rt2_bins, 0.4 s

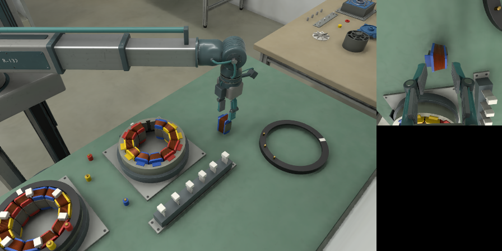R 644 550 98, 0 0 -100, 99 -14 0, 41. Base. Camera 1066 -15 767, -51 47 -73, 69 73 -1

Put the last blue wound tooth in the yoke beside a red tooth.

0 128 128 115 128 128 128 147 128 128 128
